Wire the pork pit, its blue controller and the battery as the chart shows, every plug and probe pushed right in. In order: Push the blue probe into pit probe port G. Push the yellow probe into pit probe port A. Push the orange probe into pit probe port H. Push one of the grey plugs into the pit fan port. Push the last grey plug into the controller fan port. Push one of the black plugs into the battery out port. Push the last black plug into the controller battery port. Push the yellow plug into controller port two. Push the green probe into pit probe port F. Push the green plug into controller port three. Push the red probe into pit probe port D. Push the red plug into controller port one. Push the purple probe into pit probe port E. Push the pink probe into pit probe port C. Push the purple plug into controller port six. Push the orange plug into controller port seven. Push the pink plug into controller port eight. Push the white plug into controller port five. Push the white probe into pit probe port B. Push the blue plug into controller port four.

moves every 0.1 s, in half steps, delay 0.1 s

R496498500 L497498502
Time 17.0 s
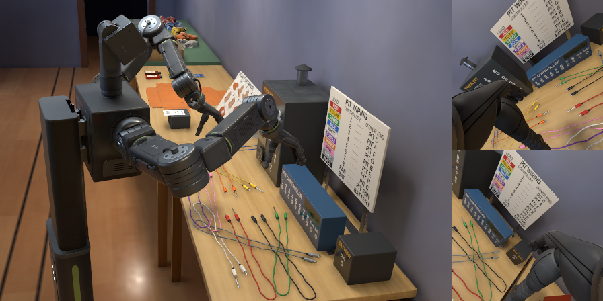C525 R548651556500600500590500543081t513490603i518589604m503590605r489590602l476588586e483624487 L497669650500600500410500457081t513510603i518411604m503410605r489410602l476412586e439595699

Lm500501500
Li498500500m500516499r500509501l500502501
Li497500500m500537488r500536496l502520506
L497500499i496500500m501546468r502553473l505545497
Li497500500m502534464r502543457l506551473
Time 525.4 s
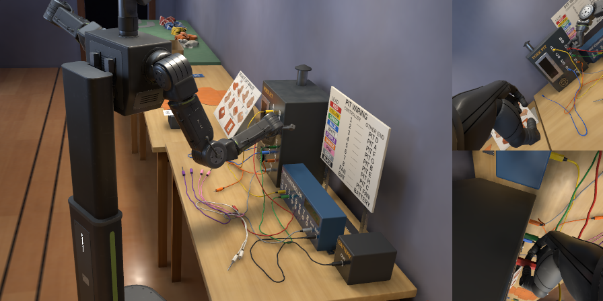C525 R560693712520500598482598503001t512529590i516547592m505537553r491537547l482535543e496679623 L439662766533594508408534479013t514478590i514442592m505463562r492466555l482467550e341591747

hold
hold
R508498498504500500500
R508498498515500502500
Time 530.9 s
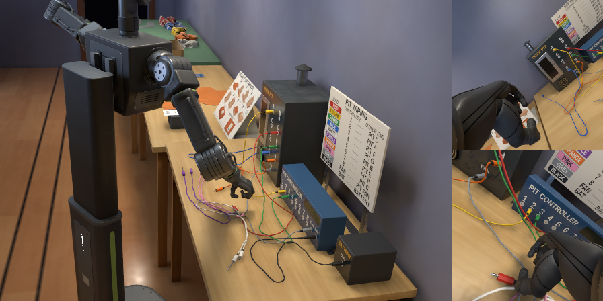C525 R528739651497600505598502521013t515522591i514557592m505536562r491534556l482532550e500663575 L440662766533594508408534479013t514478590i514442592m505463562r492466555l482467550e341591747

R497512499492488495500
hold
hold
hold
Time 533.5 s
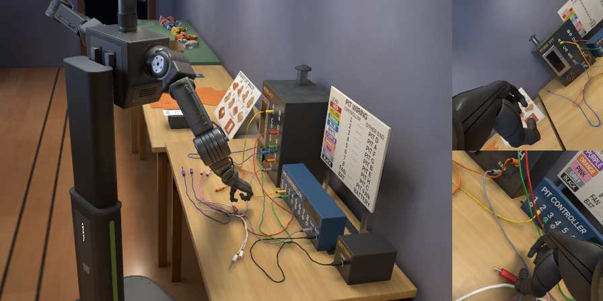C525 R528741651500600500596500528013t515522591i514557592m505536562r491534556l482532550e498653584 L436662784533594508408534479013t514478590i514442592m505463562r492466555l482467550e337591765

R507498458e511470484 B508514500
R507498458e512470486 B508514500
R508500455 B508515500
R508500455 B509515500
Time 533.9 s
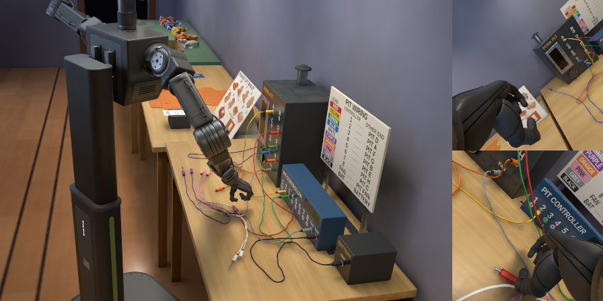C525 R528741651500600500596500528013t515522591i514557592m505536562r491534556l482532550e498648588 L434662791533594508408534479013t514478590i514442592m505463562r492466555l482467550e335591772

R510500454 B509515500
R510500454 B509515500
R510500454 B509516500
R510500454 B509516499
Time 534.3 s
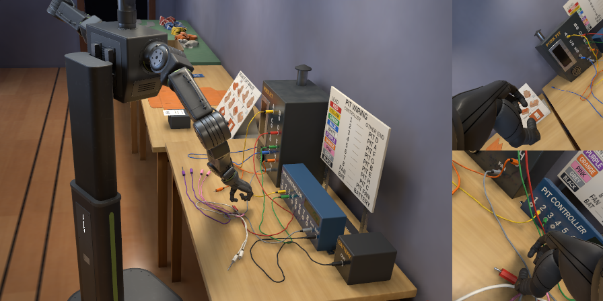C525 R528741651500600500596500528013t515522591i514557592m505536562r491534556l482532550e498643593 L432662799533594508408534479013t514478590i514442592m505463562r492466555l482467550e334591779

R508498455 B509516499
R510498454 B509515500
R509500453 B509515500
R510500454 B509515500
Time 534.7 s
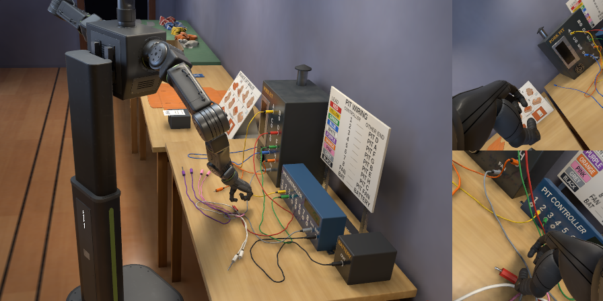C525 R528741651500600500596500528013t515522591i514557592m505536562r491534556l482532550e497639598 L431662806533594507408534479013t514478590i514442592m505463562r492466555l482467550e332591787

R511500456 B509516500
R509500457 B509515500
R509498457 B508515500
R507498458 B508514500
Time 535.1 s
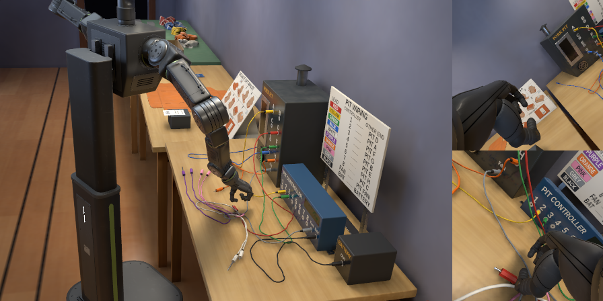C525 R528741652500600500596500528013t515522591i514557592m505536562r491534556l482532550e496635604 L429662813533594507408534479013t514478590i514442592m505463562r492466555l482467550e331591794

R506500456 B508514500
R507500458 B508514500
R508500460 B508513500
R508500463e509484499 B507512500
